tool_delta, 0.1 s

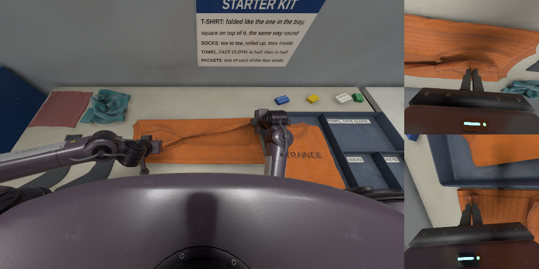R 270 606 372, 0 89 46, 0 46 -89, 4. L -215 573 246, 0 85 53, -100 0 0, 4. Base. Head 0 63. Camera 651, 0 89 45, 100 0 0

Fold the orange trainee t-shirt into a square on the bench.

R500506504505500500496 L517500506501495499502 B500500500 E500500
